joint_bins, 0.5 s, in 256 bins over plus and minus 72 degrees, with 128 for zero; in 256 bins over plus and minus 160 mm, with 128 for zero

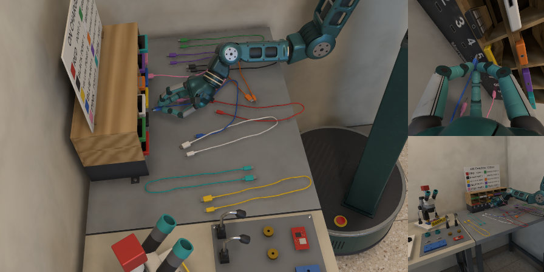R joints -41 12 87 36 -58 37, 489 409 73, 76 53 -38, 65 -60 46, 7, tips 0 -13 151, 9 5 153, -10 6 153. Torso joints 635. Base. Camera -121 1105 1058, 35 -51 -78, -86 -50 -6

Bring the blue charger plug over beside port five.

129 133 115 131 133 123 0 128 128 128 128 128 128 128 128 128 128 128 128 128
